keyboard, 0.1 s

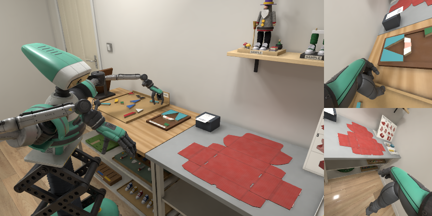R -185 499 756, 0 100 0, 100 0 -5, 96, tips 15 -12 123, 21 106 124, 4 106 125, -13 107 122, -28 104 102. L -52 655 1641, -2 100 -4, -99 -1 10, 23, tips 15 -20 124, 15 -74 126, 6 -43 74, -10 -40 66, -21 -39 59. Base. Camera 725, -1 39 92, 100 3 0

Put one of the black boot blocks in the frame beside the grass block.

L> a8 r1 w13 q7 x1
